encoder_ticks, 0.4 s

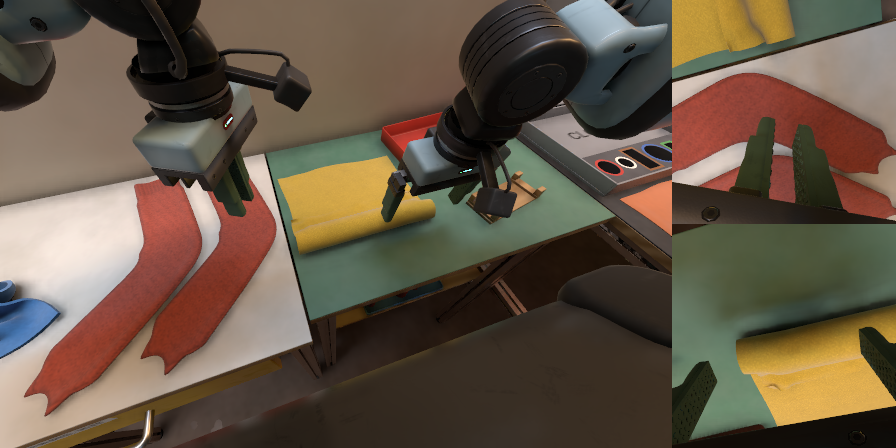R joints -23 124 67 133 99 -80 74, 418 -229 894, 15 0 -99, 1 100 0, 110. L joints 148 18 -94 101 -67 90 -35, 452 28 956, 0 1 -100, -89 46 0, 16. Torso joints 294. Base. Head -18 54. Camera 218 -23 1185, 57 -18 -80, -31 -95 0
1789,3463,2816,3557,3169,1143,2888,110,3728,2254,981,3196,1280,3070,1644,16,294,0,0,2048,1845,2657

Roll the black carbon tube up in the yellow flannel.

1789,3466,2816,3556,3170,1143,2890,110,3728,2256,981,3197,1280,3070,1643,16,294,0,25,2048,1846,2655
